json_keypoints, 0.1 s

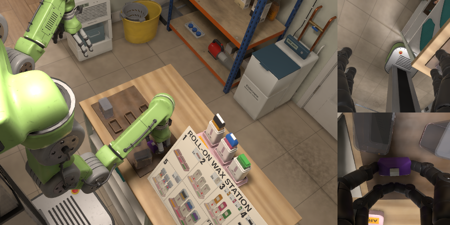R 438 -171 56, 0 0 -100, 7 100 0, 43, tips 18 -28 146, 18 31 146, -18 5 139, -18 -5 140. L 392 348 195, 0 0 -100, 42 -91 0, 126, tips 18 74 147, 18 -74 147, -18 -74 147, -18 74 147. Base. Camera 14 -590 1133, 42 38 -82, 77 -63 10
{"right": {"points": [438.0, -171.3, 175.9, 436.1, -202.6, 55.9, 440.4, -140.0, 55.9], "thumb": [17.8, -28.0, 146.0], "index": [18.4, 30.8, 146.3], "middle": [-18.4, 5.1, 139.2], "ring": [-18.4, -4.7, 139.5]}, "left": {"points": [392.3, 347.4, 315.0, 423.4, 281.4, 194.9, 361.3, 413.7, 195.0], "thumb": [18.4, 74.0, 146.6], "index": [18.4, -74.1, 146.5], "middle": [-18.4, -74.1, 146.5], "ring": [-18.4, 74.1, 146.5]}, "base": [0.0, 0.0, 0.000]}

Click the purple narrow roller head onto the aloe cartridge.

{"right": {"points": [439.4, -171.1, 231.3, 437.5, -194.9, 111.3, 440.8, -147.1, 111.3], "thumb": [18.0, 9.1, 129.3], "index": [18.4, -21.2, 119.4], "middle": [-18.4, -18.0, 124.8], "ring": [-18.4, 18.5, 125.0]}, "left": {"points": [392.1, 347.7, 315.0, 423.2, 281.7, 194.9, 361.1, 413.9, 195.0]}, "base": [-0.1, -0.1, 0.000]}
